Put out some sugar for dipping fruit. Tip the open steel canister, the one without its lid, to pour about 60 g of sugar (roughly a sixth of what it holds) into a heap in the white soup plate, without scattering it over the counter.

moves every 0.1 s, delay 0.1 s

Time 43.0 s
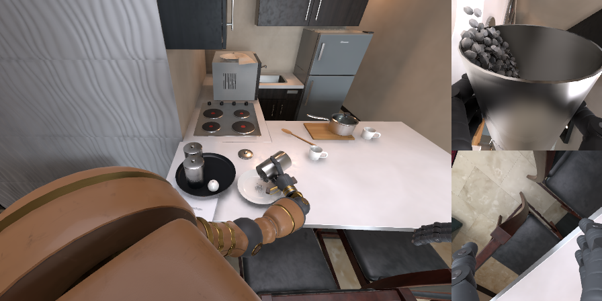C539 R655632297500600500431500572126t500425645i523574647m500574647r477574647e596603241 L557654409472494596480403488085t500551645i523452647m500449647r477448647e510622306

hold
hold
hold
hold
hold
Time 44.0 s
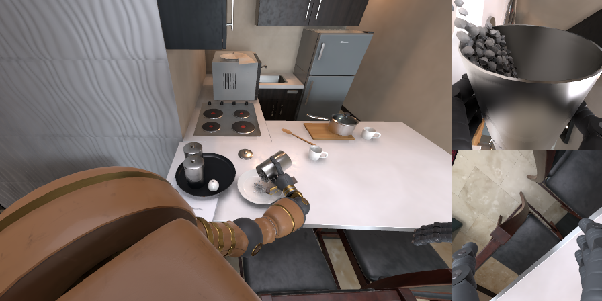C539 R655632297500600500431500572126t500425645i523574647m500574647r477574647e596603241 L557654409472494596480403488085t500551645i523452647m500449647r477448647e510622306

L498498498
L498497499501500498500
L499498499
hold
L500498499
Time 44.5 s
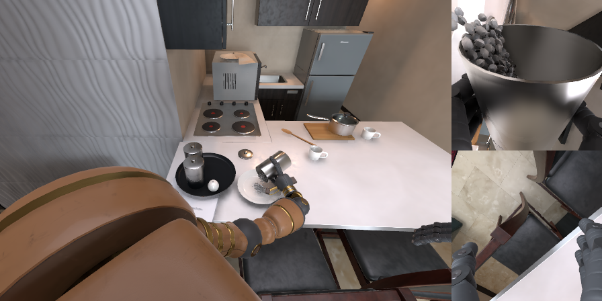C539 R655632297500600500431500572126t500425645i523574647m500574647r477574647e596603241 L557654409472494596478403487085t500551645i523452647m500449647r477448647e510623306

hold
hold
hold
hold
hold
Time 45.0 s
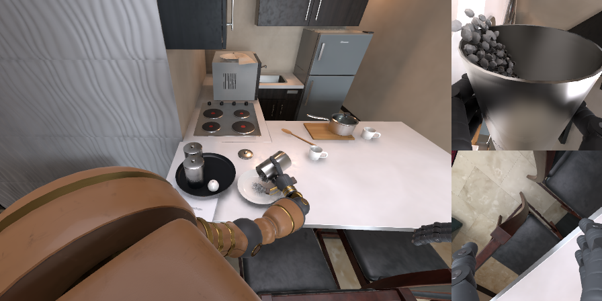C539 R655632297500600500431500572126t500425645i523574647m500574647r477574647e596603241 L557654409472494596478403487085t500551645i523452647m500449647r477448647e510622306

hold
hold
hold
hold
hold
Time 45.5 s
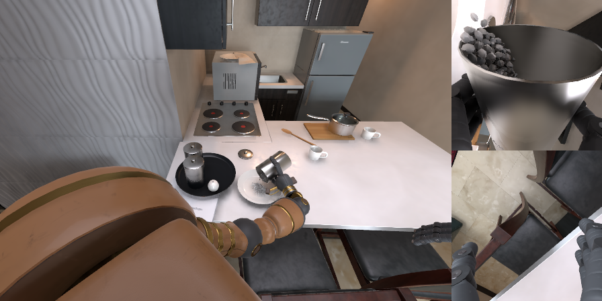C539 R655632297500600500431500572126t500425645i523574647m500574647r477574647e596603241 L557654409472494596478403487085t500551645i523452647m500449647r477448647e510622306

hold
hold
hold
hold
hold
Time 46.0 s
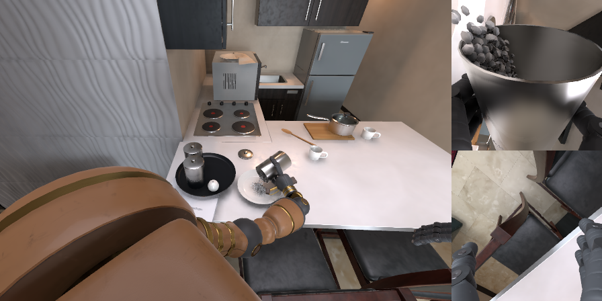C539 R655632297500600500431500572126t500425645i523574647m500574647r477574647e596603241 L557654409472494596478403487085t500551645i523452647m500449647r477448647e510622306

hold
hold
hold
hold
hold
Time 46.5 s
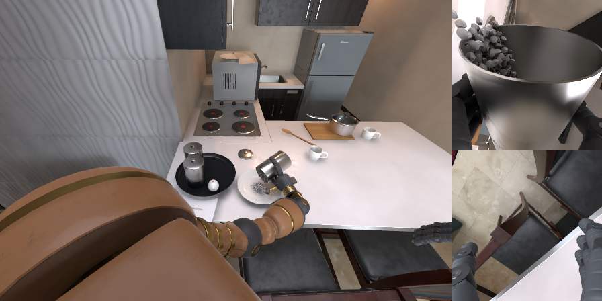C539 R655632297500600500431500572126t500425645i523574647m500574647r477574647e596603241 L557654409472494596478403487085t500551645i523452647m500449647r477448647e510622306

hold
hold
hold
hold
hold
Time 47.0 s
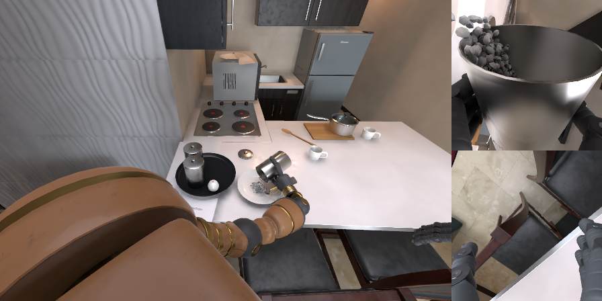C539 R655632297500600500431500572126t500425645i523574647m500574647r477574647e596603241 L557654409472494596478403487085t500551645i523452647m500449647r477448647e510622306

hold
L502499501497500505500
L505500502494500510500
L507500503492500513500
L507501503491500515500
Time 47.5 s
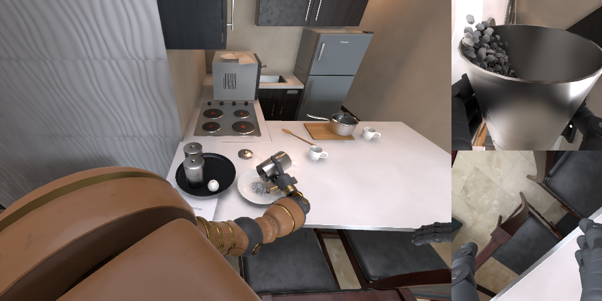C539 R655632297500600500431500572126t500425645i523574647m500574647r477574647e596603241 L558654410473496596485401491085t500551645i523452647m500449647r477448647e511621307

L507498504491500516500
L506497503490500515500
L505494503490500515500
L504495502490500515500
L504494501491500515500
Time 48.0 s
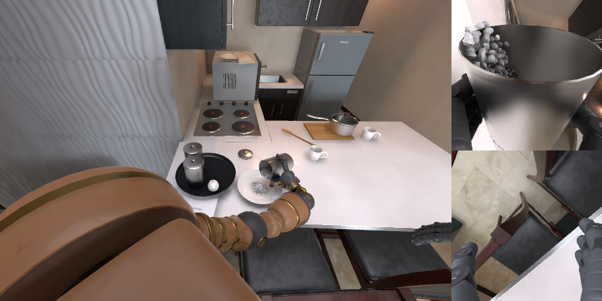C539 R655632297500600500431500572126t500425645i523574647m500574647r477574647e596603241 L562654412472505596515402509085t500551645i523452647m500449647r477448647e514618309

L503493501491500515500
L499492501491499515500
L493490502491498514500
L479489502491494513500
L465488502492490512500
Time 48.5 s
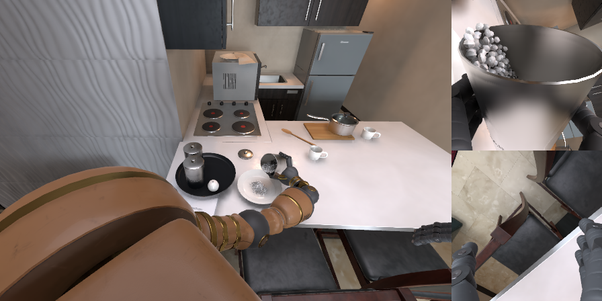C539 R655632297500600500431500572126t500425645i523574647m500574647r477574647e596603241 L562652413468513594542413526085t500551645i523452647m500449647r477448647e514617309

L458489502491489512500
L457489501491489511500
L458489502490489511500
L459489502490490511500
L458490502489491511500
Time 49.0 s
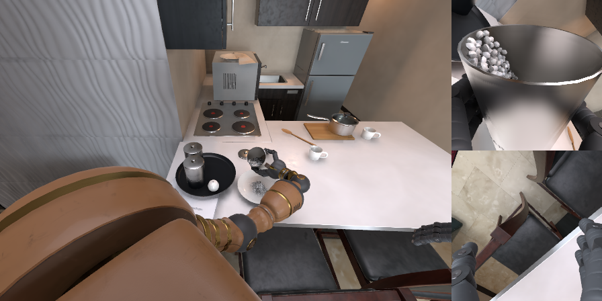C539 R655632297500600500431500572126t500425645i523574647m500574647r477574647e597603241 L540647414448520583553431550085t500551645i523452647m500449647r477448647e507623310

L458492502488491511500
L458492502488492511500
L459493502487493511500
L459494502486494511500
L459495503486496511500
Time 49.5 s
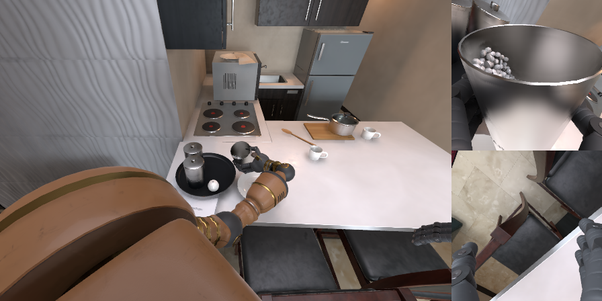C539 R655632297500600500431500572126t500425645i523574647m500574647r477574647e597603241 L517643416431524569556457571085t500551645i523452647m500449647r477448647e496627315

L459498503486498511500
L459501503486499511500
L460508503486500510500
L463515503487500509500
L474521503492499506500
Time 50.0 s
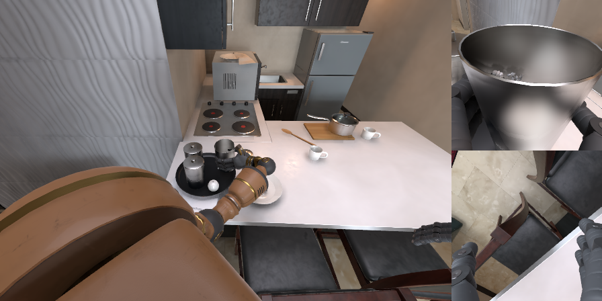C539 R655632297500600500431500572126t500425645i523574647m500574647r477574647e597603241 L495645418424526560559490580085t500551645i523452647m500449647r477448647e482630319

L485523502497499502500
L494518500499500500500
L498511499
L500506498
L500503498
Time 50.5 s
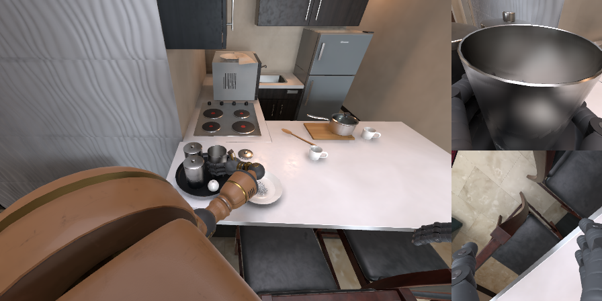C539 R655632297500600500431500572126t500425645i523574647m500574647r477574647e596603241 L486655419422526557559500581085t500551645i523452647m500449647r477448647e478631320

hold
hold
hold
hold
hold
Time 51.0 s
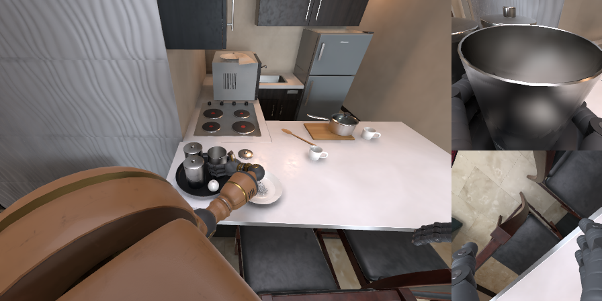C539 R655632297500600500431500572126t500425645i523574647m500574647r477574647e597603241 L486657419422526557559500581085t500551645i523452647m500449647r477448647e478631320

hold
L500499499500500501500t500472498m500521499
L501499498t500484501i500509501m500511501r500512501
L502498498500500500500t500504502i500493501m500496501r500497501
Lt500511500i500487500m500488500r500489500
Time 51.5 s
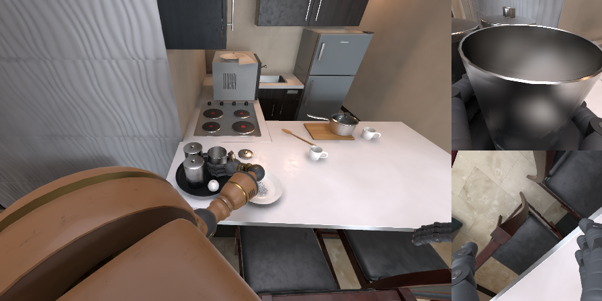C539 R655632297500600500431500572126t500425645i523574647m500574647r477574647e597603241 L487657419422526557559500581085t500552645i523452647m500449647r477448647e478631320

L501498498t500513499i500484499m500487499r500488499
L501498498t500515498m500489499r500490499
L502499497t500508499i500495499m500496499r500496499
L503498497t500503500r500499500
L506497495t500499500m500501500
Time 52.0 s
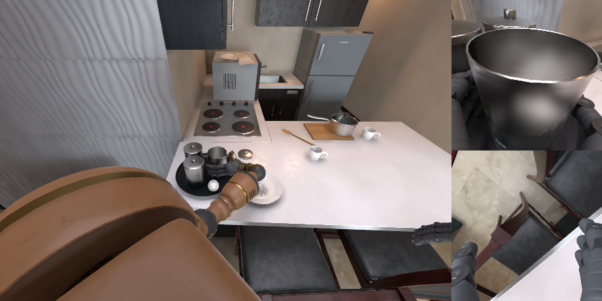C539 R655632297500600500431500572126t500425645i523574647m500574647r477574647e597603242 L488656419422526557559500581114t500566645i523435647m500435647r477436646e479631320

L511494492
L516488488
L520483485
L523477482
L524472482
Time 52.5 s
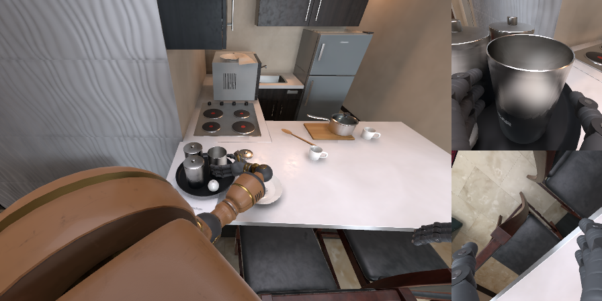C539 R655632297500600500431500572126t500425645i523574647m500574647r477574647e597603242 L494651413422526557559500581112t500565645i523436646m500436647r477436646e483632316

L519475486
L513481491
L508485494
L506488496
L503493498
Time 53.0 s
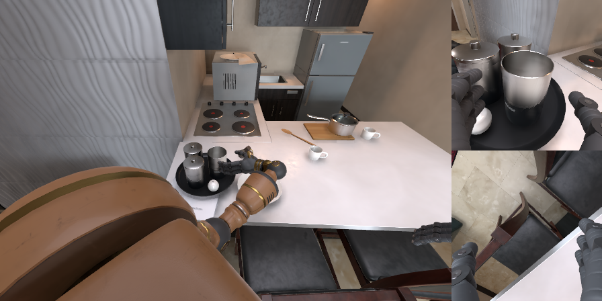C539 R655632297500600500431500572126t500425645i523574647m500574647r477574647e596603242 L504639407422526557559500580112t500565645i523436646m500436647r477436646e489632312

hold
hold
hold
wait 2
L500501500
hold
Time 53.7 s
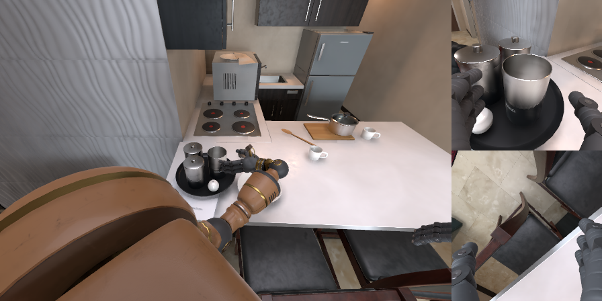C539 R655632297500600500431500572126t500425645i523574647m500574647r477574647e597603242 L505638406422526557559500581112t500565645i523436646m500436647r477436646e490631312

hold
hold
L506498497
L513497493
L524495487
L533493482
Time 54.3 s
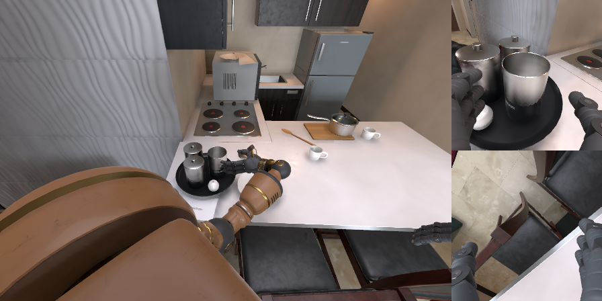C539 R655632297500600500431500572126t500425645i523574647m500574647r477574647e597603242 L508638405422526557559500581112t500565645i523436646m500436647r477436646e492631311

L539493480
L540493479
L536493481
L530494484
L521496489
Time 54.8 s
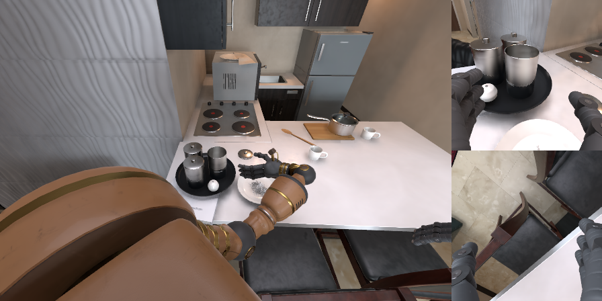C539 R655632297500600500431500572126t500425645i523574647m500574647r477574647e596603242 L527634394422526557559500581112t500565645i523436646m500436647r477436646e507625306

L513498494
L506499497
hold
hold
hold
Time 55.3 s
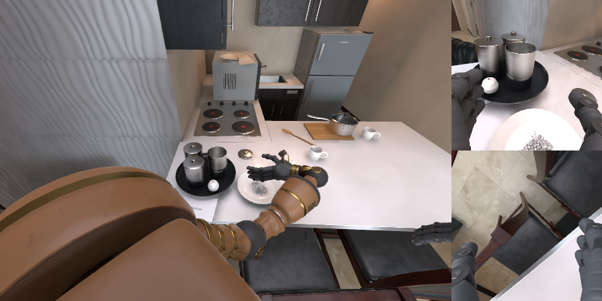C539 R655632297500600500431500572126t500425645i523574647m500574647r477574647e596603242 L534633391422526557559500581112t500565645i523436646m500436647r477436646e512622304

hold
hold
hold
hold
hold
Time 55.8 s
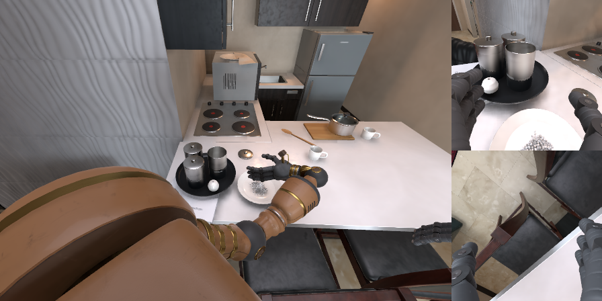C539 R655632297500600500431500572126t500425645i523574647m500574647r477574647e596603242 L534633391422526557559500581112t500565645i523436646m500436647r477436646e512622304

hold
hold
hold
hold
hold
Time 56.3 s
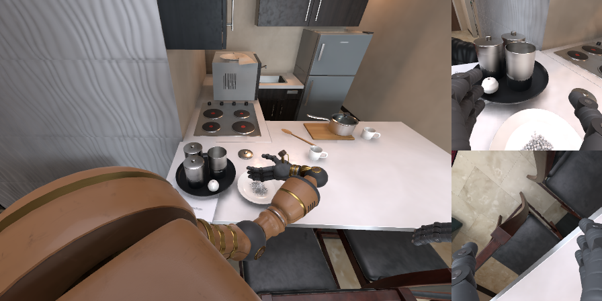C539 R655632297500600500431500572126t500425645i523574647m500574647r477574647e596603242 L534633391422526557559500581112t500565645i523436646m500436647r477436646e512622304

done
